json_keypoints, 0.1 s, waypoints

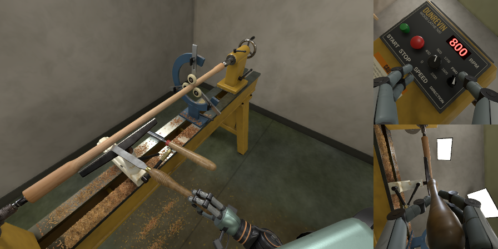R 321 -104 1115, 74 66 15, -7 -15 99, 13, tips 0 -16 144, 12 13 145, -12 15 145. L 153 499 1081, 58 77 27, 41 -56 72, 90, tips 0 55 146, 12 -53 146, -12 -52 147. Base. Head -17 46. Camera 126 -23 1659, 67 -21 -72, -29 -96 0
{"right": {"points": [232.2, -182.9, 1096.5, 321.9, -101.6, 1098.7, 319.5, -106.4, 1130.8], "thumb": [0.0, -16.1, 143.7], "index": [11.5, 12.5, 144.7], "middle": [-11.5, 14.6, 145.1]}, "left": {"points": [83.7, 407.1, 1049.1, 175.9, 468.4, 1121.1, 131.1, 530.2, 1041.4], "thumb": [0.0, 54.6, 145.8], "index": [11.5, -53.3, 146.4], "middle": [-11.5, -52.3, 146.9]}, "base": [0.0, 0.0, 0.000], "head": [-0.299, 0.801]}

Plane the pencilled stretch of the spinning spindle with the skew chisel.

{"right": {"points": [231.4, -181.7, 1095.4, 320.6, -101.5, 1105.9, 318.8, -104.9, 1126.5], "thumb": [0.0, 0.4, 137.4], "index": [11.5, -4.9, 135.6], "middle": [-11.5, -6.0, 134.2]}, "left": {"points": [110.8, 362.4, 1067.4, 219.1, 401.0, 1132.5, 178.6, 475.7, 1061.5], "thumb": [0.0, 54.3, 145.8], "index": [11.5, -52.5, 146.5], "middle": [-11.5, -52.2, 147.1]}, "base": [0.3, 0.2, 0.000], "head": [-0.308, 0.796]}
